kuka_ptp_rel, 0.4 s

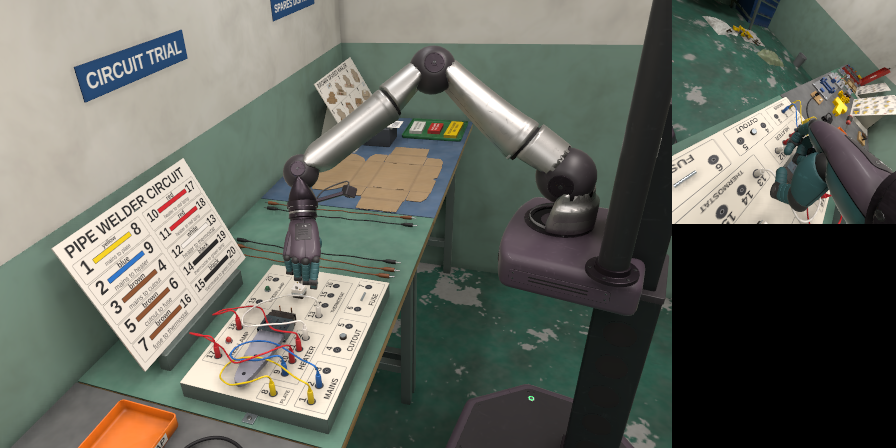R joints 0 56 42 78 4 56 -95, 485 324 914, 0 0 -100, -50 87 0, 10, tips 18 29 106, 18 64 108, 6 44 75, -10 40 66, -22 39 60. Torso joints 683. Base. Camera -59 1083 1591, 46 -73 -50, -86 -50 -7

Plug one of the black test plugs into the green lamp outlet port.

PTP_REL {A1 10.03, A2 -3.62, A3 -0.10, A4 6.68, A5 2.08, A6 0.60, A7 -1.35}
GRIP(1.8)
SET_index({index_x 0.0, index_y -4.8, index_z 0.1})
